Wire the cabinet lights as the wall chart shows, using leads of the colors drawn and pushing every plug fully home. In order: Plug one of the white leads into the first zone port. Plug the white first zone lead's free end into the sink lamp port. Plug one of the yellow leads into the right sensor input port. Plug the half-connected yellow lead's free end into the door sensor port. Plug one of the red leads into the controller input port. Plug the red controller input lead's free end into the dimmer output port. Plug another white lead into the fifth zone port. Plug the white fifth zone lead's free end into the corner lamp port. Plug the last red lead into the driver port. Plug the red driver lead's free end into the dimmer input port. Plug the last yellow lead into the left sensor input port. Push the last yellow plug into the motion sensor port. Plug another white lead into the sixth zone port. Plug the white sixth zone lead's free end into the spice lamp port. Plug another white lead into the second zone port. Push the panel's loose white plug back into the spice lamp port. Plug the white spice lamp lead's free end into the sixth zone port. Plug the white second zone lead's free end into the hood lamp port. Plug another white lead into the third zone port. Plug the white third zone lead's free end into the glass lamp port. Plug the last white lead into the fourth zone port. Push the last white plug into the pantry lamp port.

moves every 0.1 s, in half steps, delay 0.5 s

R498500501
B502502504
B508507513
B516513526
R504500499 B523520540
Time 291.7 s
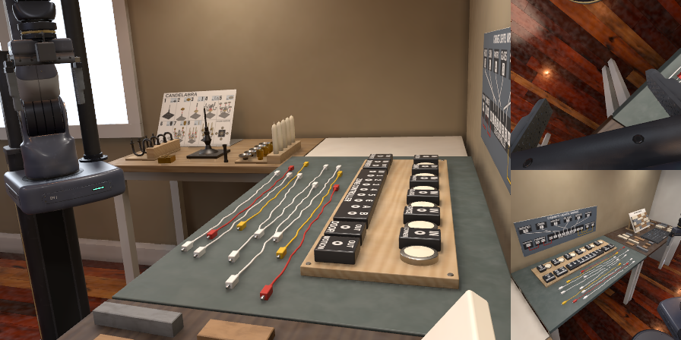C513 R393513495500600500581500559110e356435568

B529526551
B534531560
B538535568
B541538573
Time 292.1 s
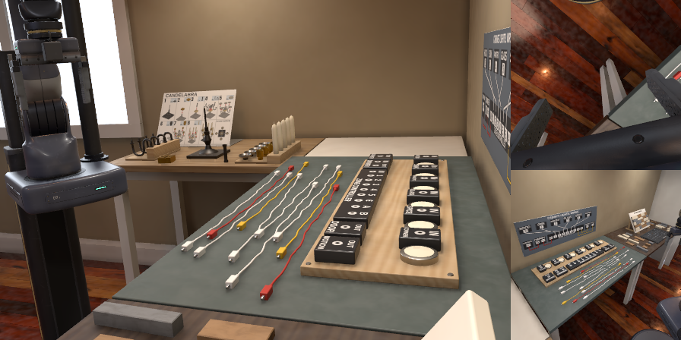C513 R405513497500600500578500563110e362435568

B542539575
B542539575
B540538573
B537535566
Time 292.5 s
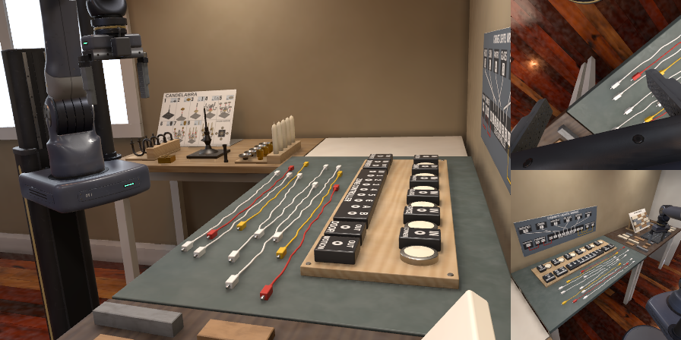C513 R437513505500600500567500575110e385435569

B533530559
B528525550
B522519539
B515513525
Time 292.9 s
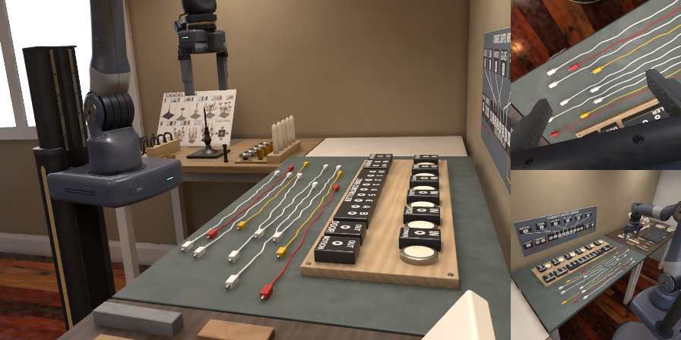C513 R480513526500600500548500588110e415435576

B507506512
hold
hold
hold
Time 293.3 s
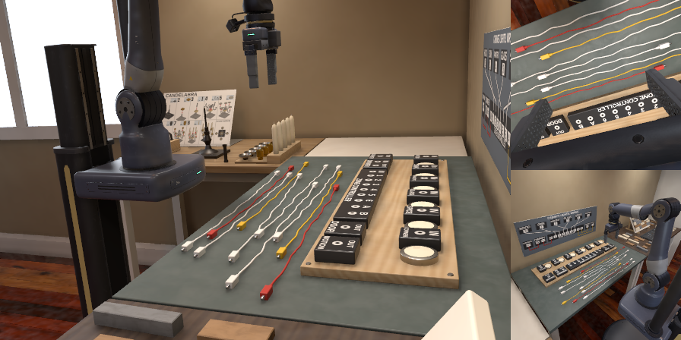C513 R506513546500600500534500594110e434435585

hold
hold
R507510512504506502460
R517522527508512504460
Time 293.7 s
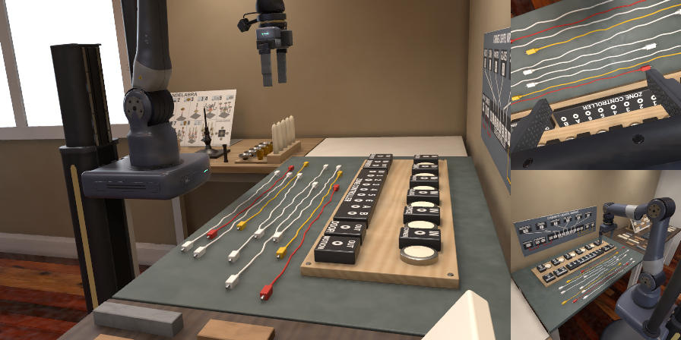C513 R509512548500600500532500595110e436435586

R531538545513522507460
R541548557519530508460
R547556565524538511460
R548558569527542512460
R548560569528544513460
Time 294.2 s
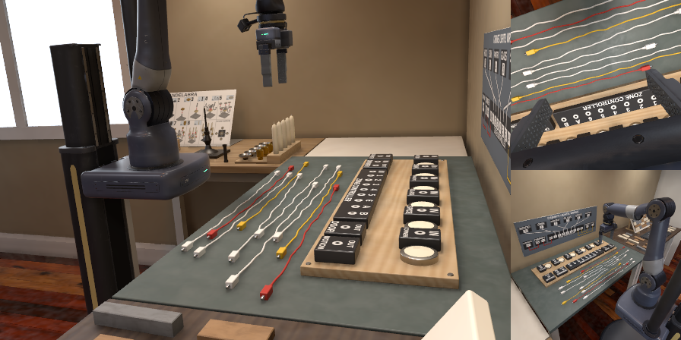C513 R510514550499600502535499594106e438435586

R545556566530544512460
R544554565530544512465
R543552563529544510500
R544554565530546512500
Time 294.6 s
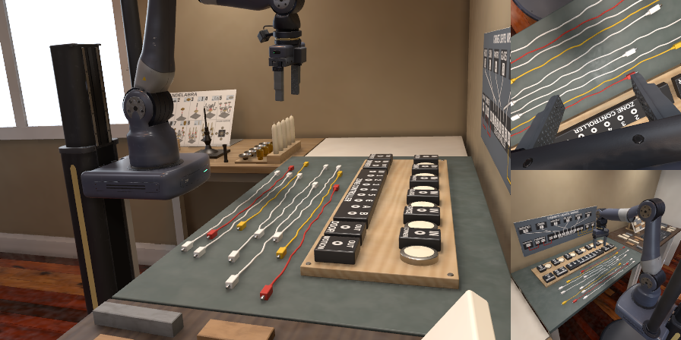C513 R520527565494598520561488579065e451439582

R543552563528546513500
R543552563528544513500
R543552563529544510500
R544554565529546510500
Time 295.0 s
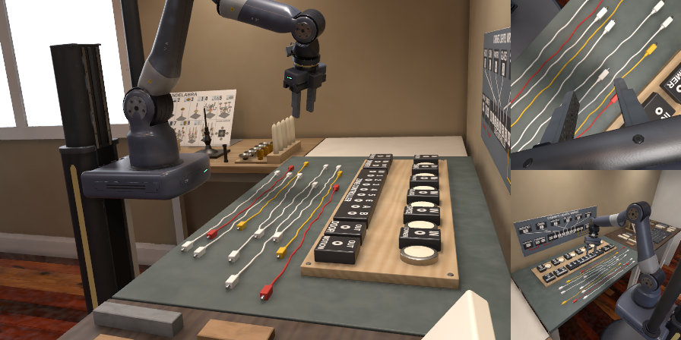C513 R530539579495590543584481551029e464446579

R545556566530546512500
R548560569530544512500
R549564571527544512500
R542566566524540511500
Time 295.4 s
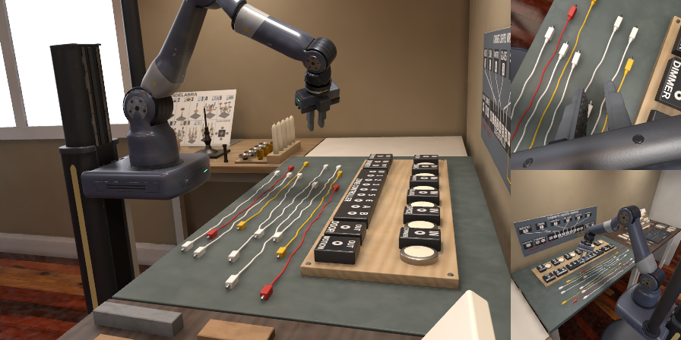C513 R540551593503579561597483517021e474454577

R532564553519534508500
R522556541512522503500
R512544528
R507528515502502499500
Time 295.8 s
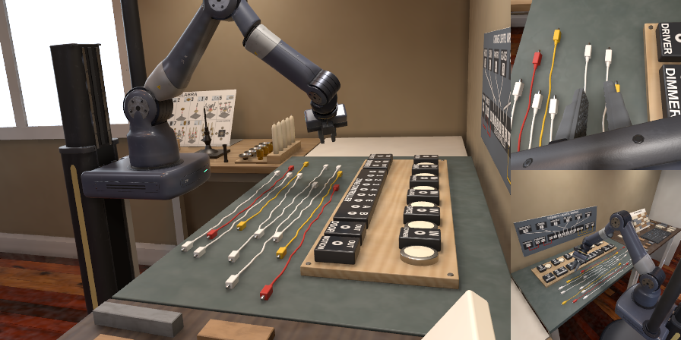C513 R549562606516567572599492485021e485463579

R502516509
R500506503
hold
hold
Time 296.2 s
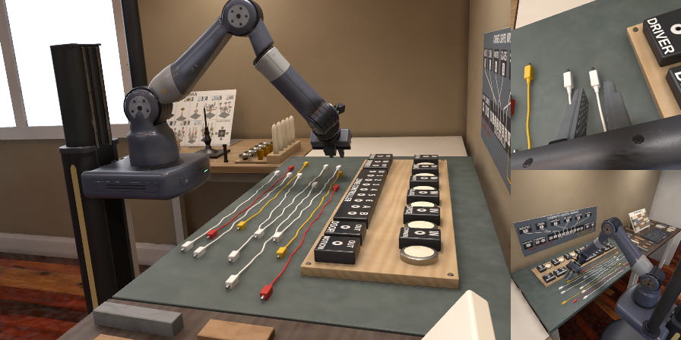C513 R556576618528559576594500465021e493472582

hold
hold
R496496498
R494496499
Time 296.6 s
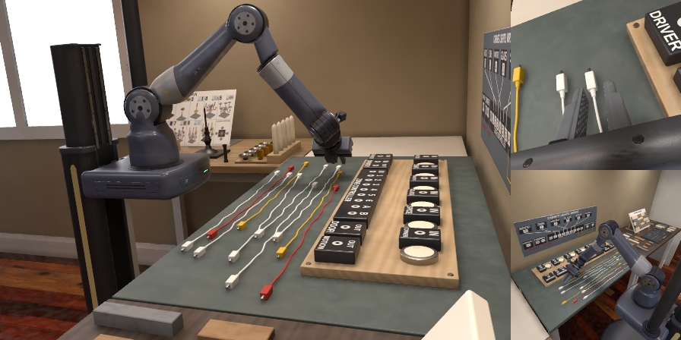C513 R557579619528559576594500465021e494474582

hold
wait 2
R501502514
R502508529500502500500
R503520536
